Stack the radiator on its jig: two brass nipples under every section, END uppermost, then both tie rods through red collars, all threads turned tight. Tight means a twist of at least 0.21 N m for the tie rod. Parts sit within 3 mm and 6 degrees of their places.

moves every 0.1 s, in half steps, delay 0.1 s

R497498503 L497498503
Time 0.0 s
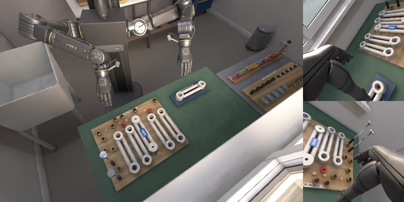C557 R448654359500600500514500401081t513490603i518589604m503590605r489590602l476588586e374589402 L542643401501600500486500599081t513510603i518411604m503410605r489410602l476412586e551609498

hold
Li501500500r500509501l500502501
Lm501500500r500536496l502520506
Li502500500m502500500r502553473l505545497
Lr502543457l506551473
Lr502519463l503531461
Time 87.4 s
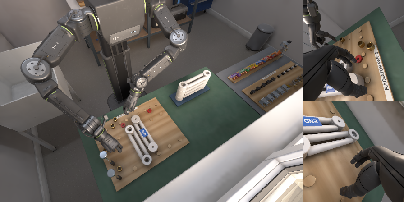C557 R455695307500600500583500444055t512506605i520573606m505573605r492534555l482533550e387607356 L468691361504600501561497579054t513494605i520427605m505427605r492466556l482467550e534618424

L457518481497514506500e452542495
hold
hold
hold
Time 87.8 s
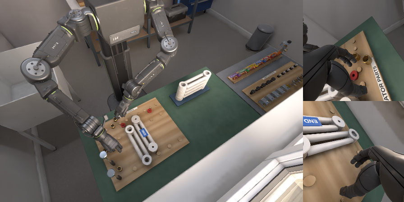C557 R455695307500600500583500444055t512506605i520573606m505573605r492534555l482533550e387607356 L458695356500600500570500572054t513494605i520427605m505427605r492466556l482467550e525625422

hold
L500498503
hold
L500498503 B500497495
B499491484
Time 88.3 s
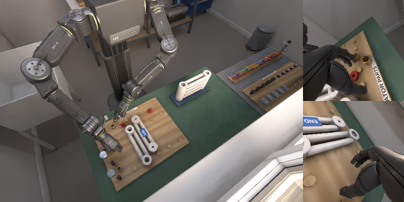C557 R455695307500600500583500444055t512506605i520573606m505573605r492534555l482533550e387607356 L458695356500600500570500572054t513494605i520427605m505427605r492466556l482467550e525626422

B498486473
B498485472
B499491484
hold
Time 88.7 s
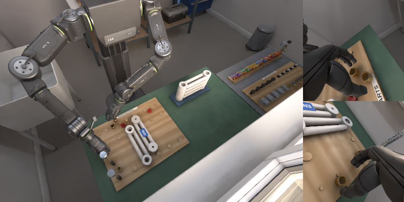C557 R438695304500600500578500438055t512506605i520573606m505573605r492534555l482533550e375607358 L445695352500600500574500567054t513494605i520427605m505427605r492466556l482467550e517626415

hold
R511494508499500501500
hold
hold
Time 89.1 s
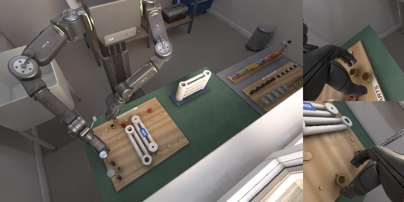C557 R440695305499600500579500438055t512506605i520573606m505573605r492534555l482533550e374607358 L447695353499600500574501567054t513494605i520427605m505427605r492466556l482467550e517626414

hold
hold
hold
hold
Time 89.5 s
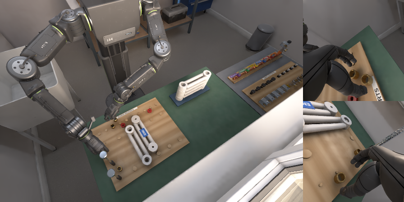C557 R438695304500600500578500438055t512506605i520573606m505573605r492534555l482533550e374607358 L445695352500600500574500567054t513494605i520427605m505427605r492466556l482467550e516626414

hold
hold
R501524501t500501500i500499500m501498500 L499524501t500498500i500502500m500502500e487530510
R504548499t500504500i500496500m501495500 L501548501t500495500i500505500m500505500e478556520
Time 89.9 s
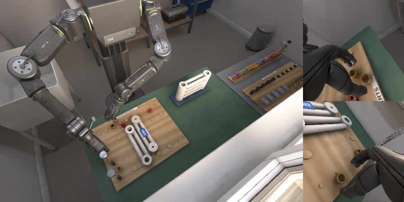C557 R438695304500600500579500438055t512506605i520573606m505573605r492534555l482533550e374607358 L445695352500600500574500567054t513494605i520427605m505427605r492466556l482467550e516626414

R506562500 L501562501e469568526
R504558501t500504500i500496500m500495500 L501558501t500495500i500505500m500505500e469560523
R503538503t500504500i500496500m500495500 L500538503t500496500i500505500m500505500e476542519
R500518503t500504500i500495500m500495500 L499518504499500499500t500496500i500505500m500505500e485528513
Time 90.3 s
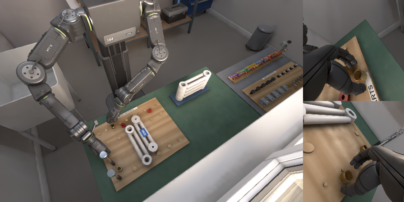C557 R439705304500600500579500438046t513510605i520568606m506567605r492534555l482533550e378613357 L446705352500600500574500567043t513489605i520433605m505433605r492466556l482467550e512635418

Rt500504500i500495500m500495500 Lt500496500i500505500m500505500e492518509
Rt500504500i500495500m500495500 Lt500496500i500505500m500505500
Rt500504500i500494500m500495500 Lt500496500i500506500m500505500e494512506
Rt500505500i500494500m500495500 Lt500496500i500506500m500505500
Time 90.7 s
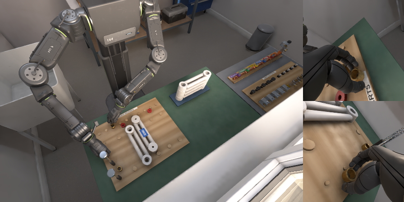C557 R439707304500600500579500438035t513514605i520562606m506561605r492534555l482533550e379614357 L445706352500600500574500567032t513484605i520440605m505440605r492466556l482467550e511639420

Rt500505500i500494500m500495500 Lt500496500i500506500m500505500
Rt500505500i500494500m500495500 Lt500495500i500506500m500505500
Rt500505500i500494500m500495500 Lt500495500i500506500m500505500
Rt500506500i500494500m500495500 Lt499500500i500506500m500505500
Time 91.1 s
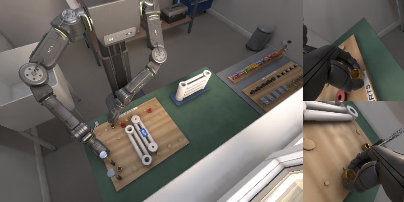C557 R439707303500600500579500438023t513520605i520555606m506555605r492534555l482533550e380614357 L445706352500600500574500567022t513480605i520447606m505445605r492466556l482467550e511640420

Rt500503499i500498499m500499499 Lt500495499i499502499m500502499
Rt501509497i500496498m500497498r500500499 Lt501488497i499503498m500503498r500500498l501500499
Rt501514496i499494498m499495498r500500498l501500498 Lt502482495i498505498m500505497l501500498
R501494504t501517495i499492497m499493497 L500494503i499506498m500506497r500500497
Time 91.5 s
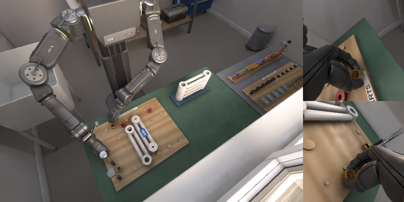C557 R439707303500600500579500438020t513521604i520553605m506554605r492534555l482533550e380614357 L445707352500600500574500567019t513479604i520448605m505446605r492466555l482467549e511640420

R503476506t501515496r500500498 L501472504i499508498m500508497l501500498
R506454508t502515496i498491497m500493497r500500498l500500498 L510448507i499509497r500500498l501500498
R523434522500498500500r500500498 L537432522500492500500r500500498
R545422540500494500500r500500498l500500498 L570428537501484501500r500500498l500500498
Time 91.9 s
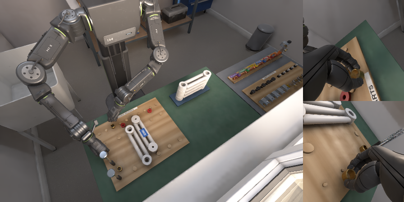C557 R439703304500600500579500438019t512522604i520553605m505553605r492534552l482533547e378612357 L446702352500600500574500567018t513478604i521449605m505446605r492466552l483467546e513639420

R568430560500490500500 L597434549501476501500
R581444572500488500500r500500498l501501498 L611442557501474501500i498507498m499509497r500500498l500500498
R589456578500486500500e520490491 L616448559500472500500
R593462579501484499500e532492487 L617452560501470499500
